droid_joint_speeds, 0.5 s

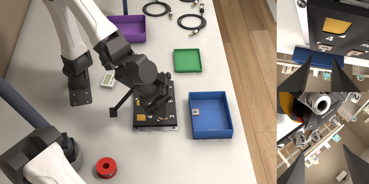R joints -53 -34 145 40 28 -23, 275 -350 123, 84 34 -42, -8 85 53, 75. L joints 54 -11 141 13 120 33, 293 90 43, 71 -12 -70, 18 98 1, 40. Camera 131 -604 877, 9 68 -73, 98 -18 -4

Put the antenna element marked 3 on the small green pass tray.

[0.00, 0.00, 0.00, 0.00, 0.00, 0.00, 0.00, 0.00, 0.06, 0.08, -0.14, 0.00, -0.01, 0.47]
